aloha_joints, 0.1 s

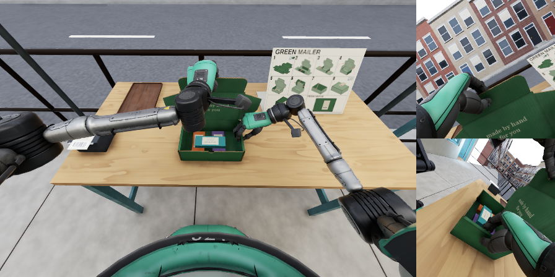R joints 30 30 -20 83 85 -84 -75, 477 -142 65, 1 26 -97, 0 97 26, 4, tips 15 41 124, 24 61 124, 7 60 125, -10 42 56, -22 41 51. L joints 71 33 -81 121 -8 -78 89, 532 -17 285, 67 -18 -72, -73 0 -68, 0, tips 16 -42 124, 24 -55 126, 6 -54 125, -10 -42 56, -22 -42 51. Torso joints 287. Base. Head 0 49. Camera 112 0 553, 60 0 -80, 0 -100 0
[1.233, 0.580, -1.411, 2.119, -0.143, -1.368, 1.551, 0.00, 0.016, -0.042, 0.124, 0.024, -0.055, 0.126, 0.006, -0.054, 0.125, -0.010, -0.042, 0.056, -0.022, -0.042, 0.051, 0.522, 0.515, -0.357, 1.446, 1.481, -1.465, -1.308, 0.04, 0.015, 0.041, 0.124, 0.024, 0.061, 0.124, 0.007, 0.060, 0.125, -0.010, 0.042, 0.056, -0.022, 0.041, 0.051, 0.287, 0.000, 0.000, 0.000, -0.002, 0.849]

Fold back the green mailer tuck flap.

[1.180, 0.593, -1.517, 2.124, -0.427, -1.370, 1.654, 0.00, 0.019, -0.070, 0.110, 0.020, -0.039, 0.119, 0.005, -0.039, 0.117, -0.011, -0.042, 0.057, -0.022, -0.042, 0.051, 0.525, 0.514, -0.357, 1.442, 1.483, -1.467, -1.308, 0.00, 0.019, 0.068, 0.110, 0.022, 0.049, 0.120, 0.006, 0.045, 0.118, -0.011, 0.042, 0.056, -0.021, 0.041, 0.051, 0.286, 0.000, 0.000, 0.000, -0.003, 0.849]
